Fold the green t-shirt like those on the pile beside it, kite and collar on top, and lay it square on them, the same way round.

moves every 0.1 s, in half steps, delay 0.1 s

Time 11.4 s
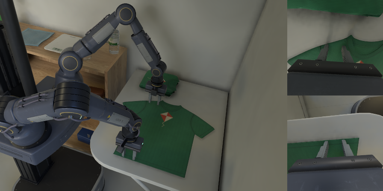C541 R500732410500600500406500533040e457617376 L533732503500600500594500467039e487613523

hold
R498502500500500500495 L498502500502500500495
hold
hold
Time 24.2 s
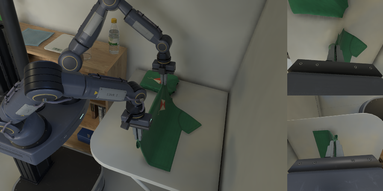C541 R508696407514599495407514533005e441601374 L542695501513599496593486467004e470597524

R477518507497500490500 L479516505497500490500
R477520505497500490500 L477518505497500490500
R479520505497500490500 L477520507497500490500
R479520507497500490500 L479520507496500488500
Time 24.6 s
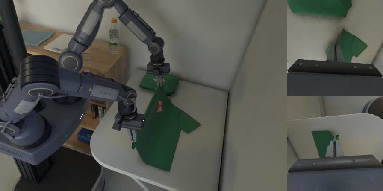C541 R504700408521598492408522532005e439598376 L537700502520598493592478468004e466595526

R477522507497500490500 L479522507496500488500
R479522505497500490500 L479522507497500490500
R479524505497500490500 L479522507497500490500
R480524505497500490500 L480522505497500490500
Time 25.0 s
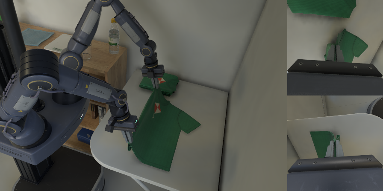C541 R500705410528596490410530532005e438596379 L533705504528596490590470468003e463595527

R481524507499500490500 L480524505497500490500
R480524505497500490500 L481524507497500490500
R479526505497500490500e508500525 L479526505497500490500
R481524507497500490500 L480522505499500490500
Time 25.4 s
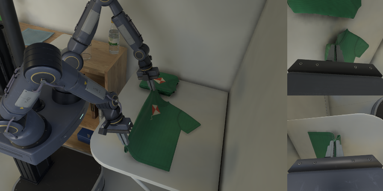C541 R496711411535593487412537531005e438595385 L529711505535593487588463469003e462595529

R488512502 L488512502499500494500
R494502499
hold
hold
hold
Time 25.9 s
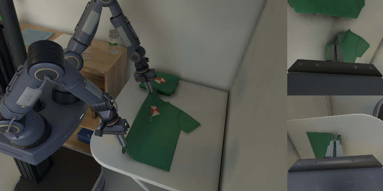C541 R494714412538592486414540530005e439595389 L527713506538592487586460470003e463595528

hold
L498498500500500498500
hold
R496504501499500496500 L494504501500500498500
R490512501497500492500 L490512503499500494500
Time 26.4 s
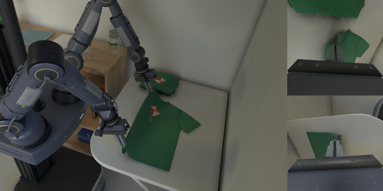C541 R494714412538591486414540530005e439595388 L527714506539591486586459470003e463595529

R484518504497500492500 L486516504497500490500
R484518504497500492500 L484516504497500490500
R484516502497500492500 L484514504497500492500
R480516503497500492500 L482514505499500492500
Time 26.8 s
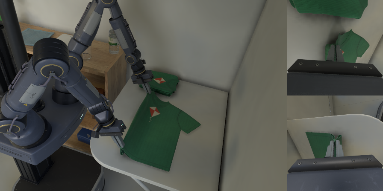C541 R492717413543589485416545529005e441596393 L525717507543589485584454470003e464596528

R480512505497500492500e513506520 L481514507499500492500
R480512505499500492500e513508518 L480512505497500492500
R480514505499500492500 L481512507497500494500
R480512505497500494500 L481510507499500494500
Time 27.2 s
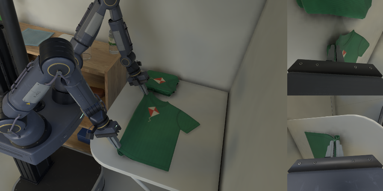C541 R488721414549586483419551528005e444598397 L521721508549586483581448471003e467597527

R480512505497500494500 L480512505499500492500
R481512507499500494500 L480512505497498494500
R480514505499500494500 L481512507497500494500
R482514505497500494500 L482512505499500494500
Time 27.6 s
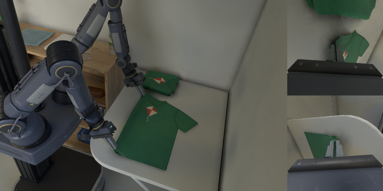C541 R484724416552583482421555528005e448601400 L517724510552583481579445473003e469598528

R480514505497500496500 L480514505499500494500
R480514505499500496500 L482512505499500494500
R480514505499500494500 L480512505
R480516505 L482514505499500496500
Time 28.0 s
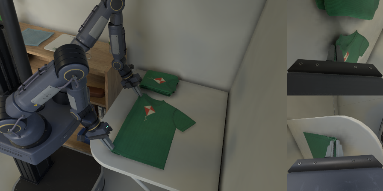C541 R480727417555581481423558527005e452605402 L513727511555581481576441473003e472602530

R486510504499500496500 L486510504497500496500
hold
hold
R498500498
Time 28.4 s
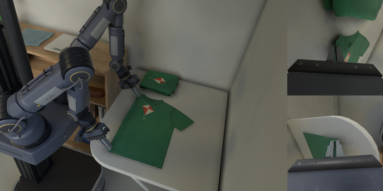C541 R478729418557580480425560526005e455608405 L511729512557580480575440474003e474604531

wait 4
R498498498500500500509 L498498498500500500511
hold
hold
hold
L498498500
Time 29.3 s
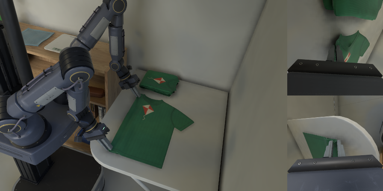C541 R478729418557580480425560526014e455608405 L511729512556580480576440474008e474604531

hold
hold
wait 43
R498500500500500500506 L498498498502500498506
hold
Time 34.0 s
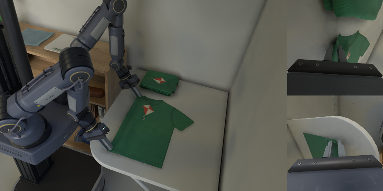C541 R478729418557580480425560526014e455608405 L511729512557580480575440474014e474604531

L498500500500500500500
L498500500
hold
hold
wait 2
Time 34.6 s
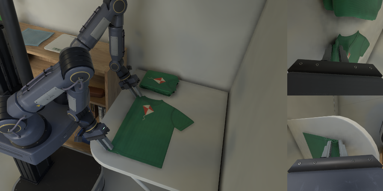C541 R478729418557580480425560526020e455608405 L511729512557580480575440473020e474604531

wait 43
R498498498
R496496499 L496496501
R488490502 L488490502
R481484507500500500506 L480482505500500500506
R477474507500500502500 L477470507500500502500
R479464507503500506510 L477464507503500506510
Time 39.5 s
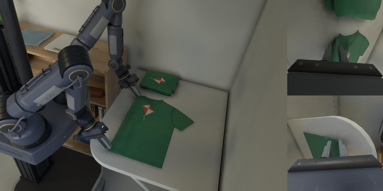C541 R476727418557580480425560526020e454607406 L509727512557580480575440474020e472602532

R486456502504500514500 L486456502504500514500
R498450498505500520500 L499448496505500520500
R502462500506500513500 L504460497506500513500
R500484500 L500484500
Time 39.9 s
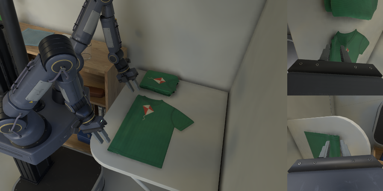C541 R474718419549585482419552528030e441595400 L507718513549585482581448472030e457592530

hold
hold
hold
hold
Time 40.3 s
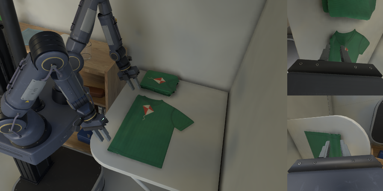C541 R474716419547587483418550529030e439594398 L507716513547586483582450471030e454591529

R504494497501500504505 L501494496501500504505
R507488495501500508500e481488493 L507488495501500508500
R509486495503500508500 L512486496503500508500
R510486497503500506500 L510488497505500507500
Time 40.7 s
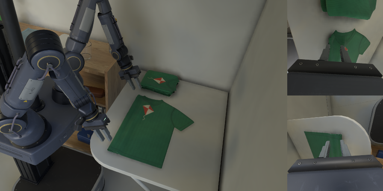C541 R475715419545588484417547529030e437592397 L508715512545588484583452471030e453591530

R511486494503500508500 L511486494503500508500
R511486494503500508500 L512482496503500506500e479512537
R509486495503500506500 L510484497503500506500e485508524
R517486491503500510505e499506464 L519484489503500510505e502510514
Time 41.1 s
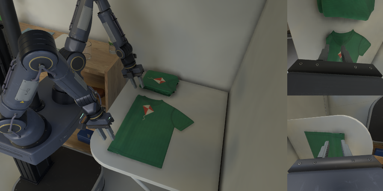C541 R478712418540591486414542530035e434591393 L511712512540591487586458470035e449592536

R546484483507502521500e513520437 L544482481507500521500e533522517
R569486474510500529500e528534427 L567484474508502529500e565538519
R583496470513498531500e544550431 L584494466509502531500e593556515
R586508467511498531500 L586508465511500531500e610570504
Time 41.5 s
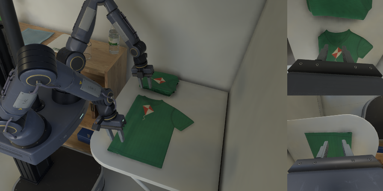C541 R490709414523597491409525532040e436595382 L523709508523597491591475468040e455597540

R584520469510500527500 L584518469512500527500
R581526470507500521500 L581526472509500521500
R571530474506500515500 L571530475506500515500
R560532479506500511500 L558532479506498511500
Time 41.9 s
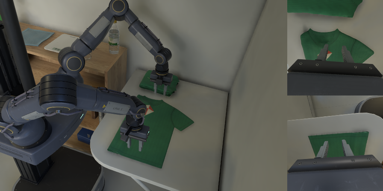C541 R508714407504600498406504533040e449609373 L541714501504600498594496466040e478613538

R542530484 L540528486
R527524488 L527524490
R511512494 L512512496500500500500
hold
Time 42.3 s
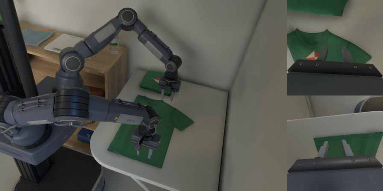C541 R517720404500600500406500533040e457620372 L550720498500600500594500467040e489623533

hold
R498500500 L498500498
R500510500 L500510500
R504522501 L500520500
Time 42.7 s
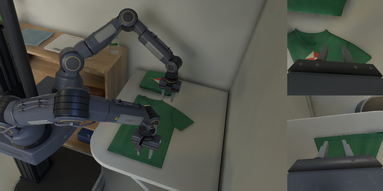C541 R517721405500600500406500534040e458620372 L550721498500600500594500467040e490624533

R505528503 L500526502
R505528503 L500528502
R505526503 L500526502
R503526504 L500524502
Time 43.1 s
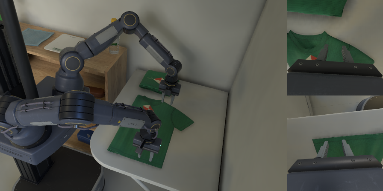C541 R518727405500600500406500534040e460624374 L550727499500600500594500467040e492627533

R500520502 L500518500
R500512500 L498510498
R498506498 L498506498
R498506498 L498508498
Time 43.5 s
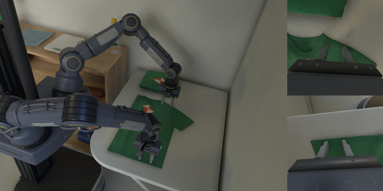C541 R519731406500600500406500534040e462627374 L551731499500600500594500467040e493630533

R498508498 L498508500
R498508498 L498506500
hold
hold
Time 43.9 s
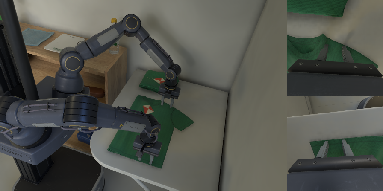C541 R519732406500600500406500534040e463628375 L551732499500600500594500467040e494630532

R498502500500500500494 L498502498500500500494
hold
hold
hold
R498502498
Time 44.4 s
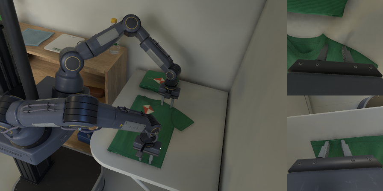C541 R519732406500600500406500534034e463628375 L551732499500600500594500467037e494631532

hold
R498502498500500500495 L498502500500500500495
hold
hold
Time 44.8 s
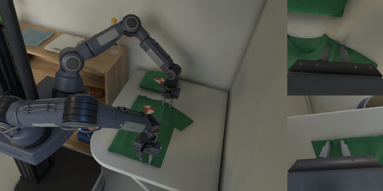C541 R519732406500600500406500534030e463628375 L551732499500600500594500467030e494631532

R498502498500500500495 L498502500500500498495
hold
hold
hold
R498502498500500500495 L498502498502502500495
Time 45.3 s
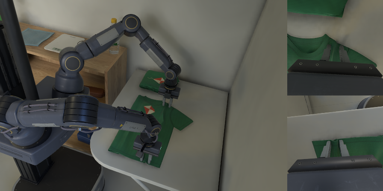C541 R519732406500600500406500534025e463628375 L551732499500600500594499467025e494631533

hold
L498502498500500500500
hold
R498502498500500500495 L498502500500500500495
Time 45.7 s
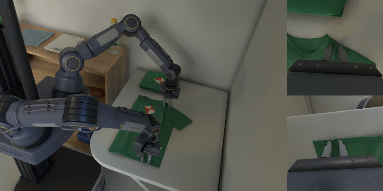C541 R519732406500600500406500534020e463628375 L551732499500600500594500467020e494630532

hold
hold
hold
R498502498500498500495 L496502499500500500495
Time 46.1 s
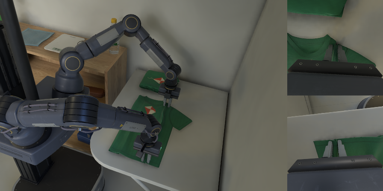C541 R519732406500600500406500534015e463628375 L551732499500600500594500467015e494631532

hold
L498502500500500500497
R496502501500502500497
R498502500500502500497
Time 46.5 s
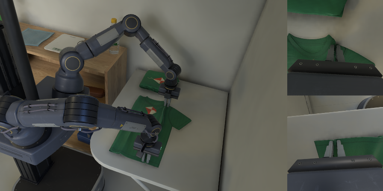C541 R519732406500600500406500533006e463628375 L551732499500600500594500467006e494630532

hold
hold
R496502499500498500495 L498502500500500500495
hold
R498502498500500500500
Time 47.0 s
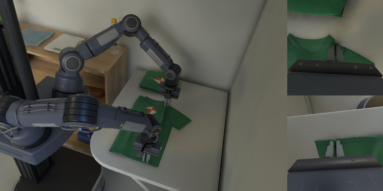C541 R519732406500600500406500533006e463628375 L551732499500600500594500467004e494631532

hold
hold
hold
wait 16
R494492501 L496492501
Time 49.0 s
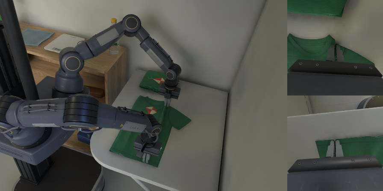C541 R519732406500600500406500533003e463628375 L551732499500600500594500467004e494631532

R492482501 L494482501
R492474501 L492474501e491490507
R492470501 L490468501
R490468501 L488468502
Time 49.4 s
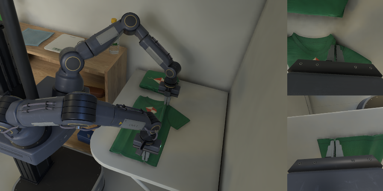C541 R518728406500600500406500533003e462626374 L550728499500600500594500467004e492629533

R486468504 L488466502
R486466504 L486464504
R482464505 L482464505
R480462505 L481462507
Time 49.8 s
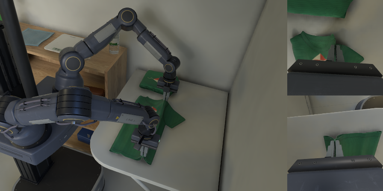C541 R516721407500600500406500533003e459621374 L547721500500600500594500467004e489624534

R479460505 L479460507
R475462506 L477460505
R473460508e479476493 L473460508
R471460508 L471460508
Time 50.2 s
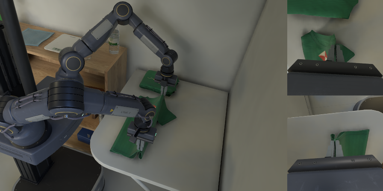C541 R511713409500600500406500533003e454614374 L543713502500600500594500467004e484617536

R469462507 L469460509
R467462511 L467462509
R467464511 L467464511
R465466509 L465466511
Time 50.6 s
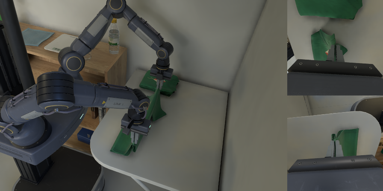C541 R505704411500600500406500533003e448608373 L536704504500600500594500467004e476610537

R463468509 L463466511
R461468512 L461468512
R464472513 L463470511
R463474511 L464474513
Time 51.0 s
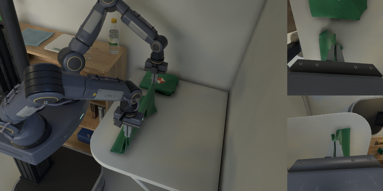C541 R497697413500600500406500533003e442602373 L529698507500600500594500467004e467603538

R461478512 L461476512
R463482511 L463480509e464482501
R463484511 L463484511
R465486511 L465488511
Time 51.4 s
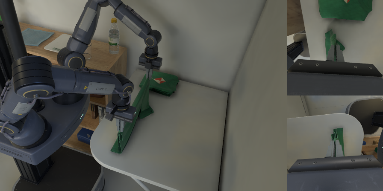C541 R489693416500600500406500533003e436598373 L521693509500600500594500467004e458597537

R467488509 L467488511
R469490509 L469488511
R471492508 L471490508
R473494508 L473494508
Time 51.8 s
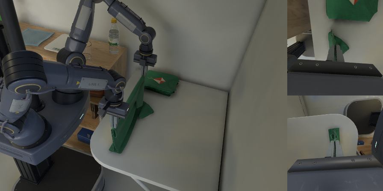C541 R482691418500600500406500533003e431595373 L514691512500600500594500467004e451593535

R477496505 L477496507
R486496502 L486496504
R494498501
hold
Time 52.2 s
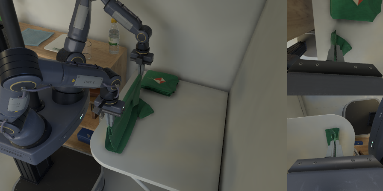C541 R479690420500600500406500533003e428593374 L511690513500600500594500467004e447591533

hold
hold
hold
hold
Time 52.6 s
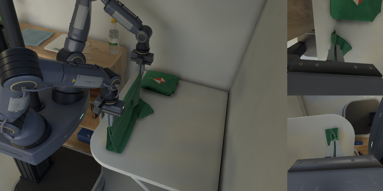C541 R479690420500600500406500533003e428593374 L511690513500600500594500467004e447591533

hold
hold
hold
hold
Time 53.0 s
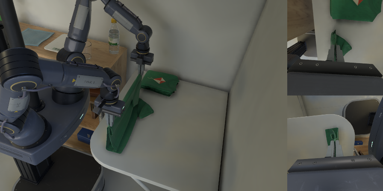C541 R479690420500600500406500533003e428593374 L511690513500600500594500467004e447591533

hold
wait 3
R504502497 L502500498
R509504495500500502500 L508502497502500502500
R511506494503500506500 L511506494503500506500
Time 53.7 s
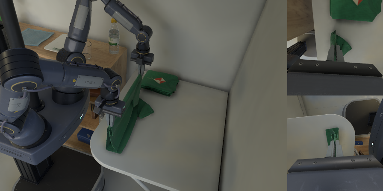C541 R480691419500600500406500533003e429593374 L511690513500600500594500467004e447591534

R513506494503500506500 L513506494
R515506494503500504500 L513506494501500506500
R513508494501500504500 L513506494503500506500
R513510492501500506500 L515510494503500506500
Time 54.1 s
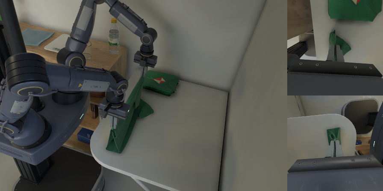C541 R483692418495600502406495533003e432596373 L515692512495600502594505467004e453594536

R515510492503500508500 L517510493503500506500
R517512491503500508500 L517510493503500508500
R517514491503500508500 L517512491503500508500
R517516493503500508500 L517516491503500510500
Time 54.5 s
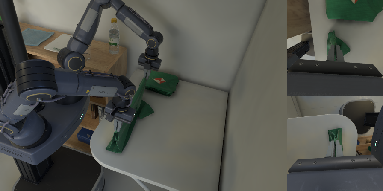C541 R487695417489599503406489533003e437599372 L519695510490599504594511467004e461599537

R517516491503500510500 L515516494503498510500
R517518491503500510500 L517518493503500510500
R515520492503500510500 L517520491503500510500
R515522494504500512500 L517522491505500509500
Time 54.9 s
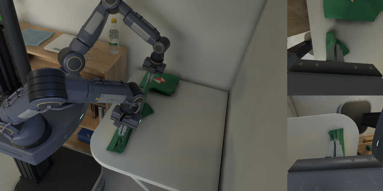C541 R491698415483598506407482532003e444605371 L523698509483598506593518467004e470605538

R517524493504500512500 L517522493506500511500
R515524492504500512500 L515522494504500512500
R513524492504500512500 L513524494504500512500
R513526494504500512500 L511524494504500512500
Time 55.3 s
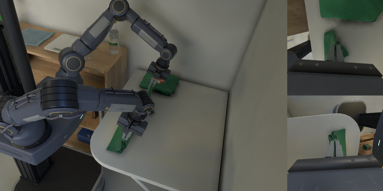C541 R495705414473596509409472532003e451612371 L527705507474596509591528468004e479612536

R513528494504502512500 L513526494506500511500
R513526494503500510500 L513526494505500509500
R513526492505500509500 L513526494503500510500
R511526494505500509500 L511526494503500510500e535544489
